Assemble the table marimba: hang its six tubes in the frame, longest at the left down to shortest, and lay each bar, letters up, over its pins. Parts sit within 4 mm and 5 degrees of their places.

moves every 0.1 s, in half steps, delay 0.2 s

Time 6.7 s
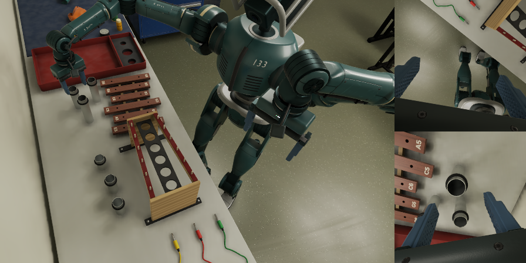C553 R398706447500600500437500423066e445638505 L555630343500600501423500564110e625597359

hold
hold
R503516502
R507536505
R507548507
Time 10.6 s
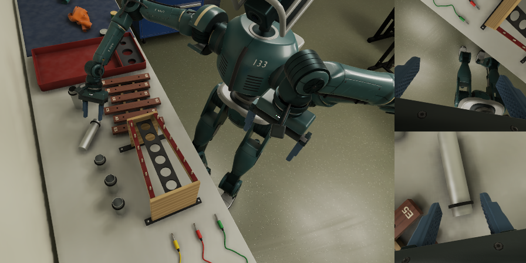C553 R409742439491587451402500518056e449653519 L555630343500600501423500564110e625597359

R498542472
R498540474
R498536479500498500500
R497530483
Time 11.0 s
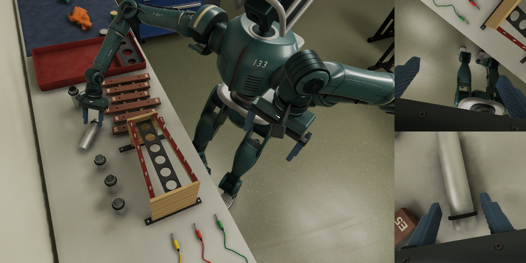C553 R409749434491587451402500518056e447656513 L555630343500600501423500564110e625597359

R497518491
hold
R500500500
R502500501500500500468
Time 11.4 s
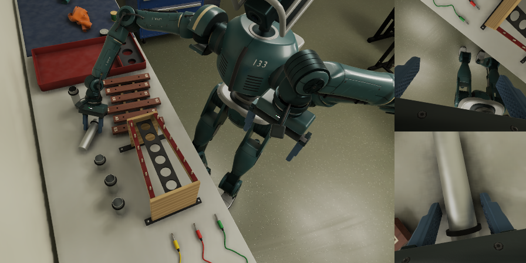C553 R408755431492587451402500517056e446659507 L555630343500600501423500564110e625597359

hold
hold
hold
hold
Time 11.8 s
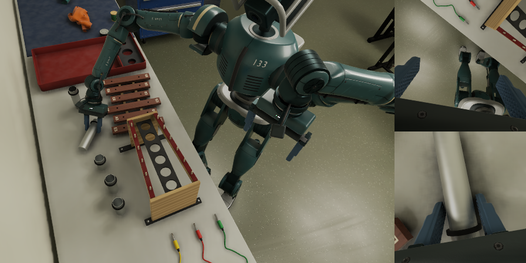C553 R408755431492587451402500517040e446659507 L555630343500600501423500564110e625597359

hold
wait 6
R500478500
R500456500502500501500
R504446501514494497500e496464499
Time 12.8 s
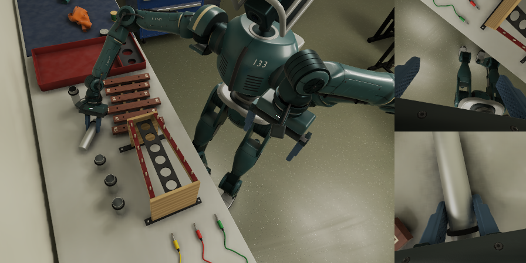C553 R408755431492587451402500517035e446659507 L555630343500600501423500564110e625597359

R508446503531486494500e492468483
R507446505545480494500e490472464
R507448507554476496500
R507446507557476498500
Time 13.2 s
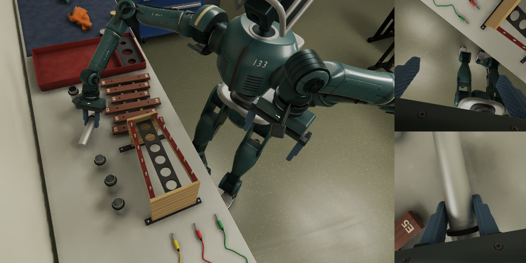C553 R409744432495592461401500512035e445653508 L556630343500600501423500564110e625598360

R507446507558476501500
R504442508558474504500e495478422
R504442508557474505500
R505448503553476507500
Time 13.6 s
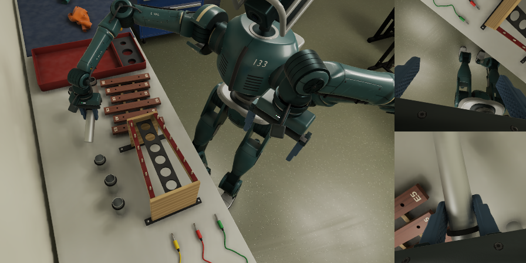C553 R410732434499600501400499494035e443646494 L555630343500600501423500564110e625597359

R506456499551478511500
R506474499551478513500e510506425
R504494498555476516500e515524421
R502508497554474517500
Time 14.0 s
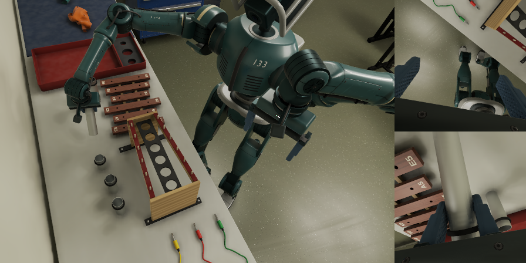C553 R411721435489591540403499475035e444642477 L555630343500600501423500564110e625597359

R499512497551476521500
R499516497542480519500
R499522497530484516500
R500530500518490510500
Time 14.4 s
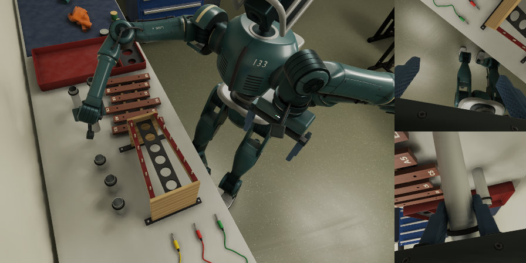C553 R411722434468566568409500458035e448648460 L555630343500600501423500564110e625597359

R501534498
R501522498
hold
hold
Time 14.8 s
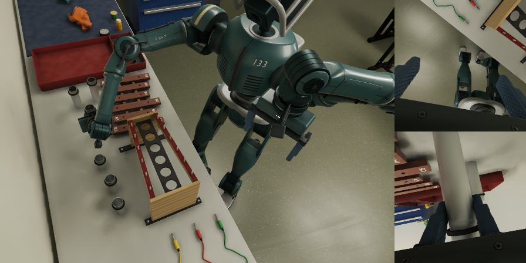C553 R411728434458552574413500451035e452655452 L555630343500600501423500564110e625597359

R500500500
hold
R500506500
R500510500
R500510500
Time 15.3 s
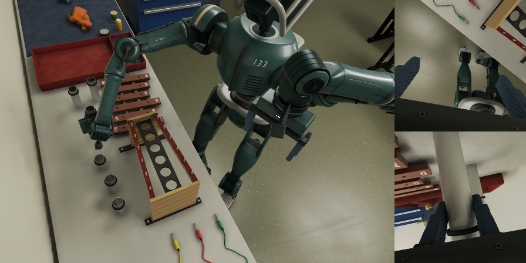C553 R411729434458552574413500451035e452656452 L555630343500600501423500564110e625597359

R500510500
R500512500
R500512500
R500510500
